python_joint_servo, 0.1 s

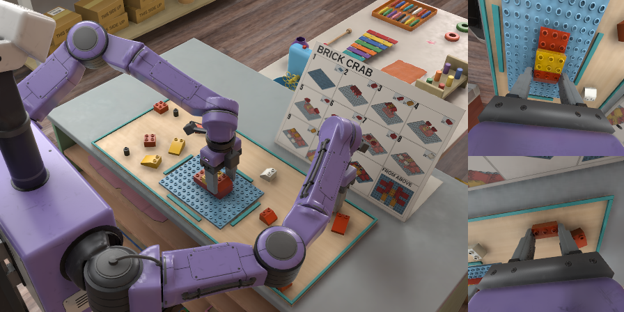R joints 85 33 103 61 -58 -120 -119, 637 -252 29, 0 0 -100, 12 -99 0, 46. L joints 122 3 62 87 102 83 141, 463 -51 54, 0 0 -100, 99 12 0, 54. Torso joints 604. Base. Camera -112 -772 1004, 47 55 -68, 76 -65 0
right.servo_j([1.475, 0.572, 1.805, 1.068, -1.016, -2.090, -2.073])
right.gripper.move(0.046)
left.servo_j([2.127, 0.060, 1.078, 1.515, 1.776, 1.450, 2.468])
left.gripper.move(0.054)
torso.move(0.604)
base.move(0.000, 0.000, 0.000)

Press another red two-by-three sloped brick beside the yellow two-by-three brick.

right.servo_j([1.498, 0.575, 1.799, 1.074, -0.989, -2.114, -2.045])
right.gripper.move(0.036)
left.servo_j([2.150, 0.069, 1.088, 1.510, 1.785, 1.479, 2.444])
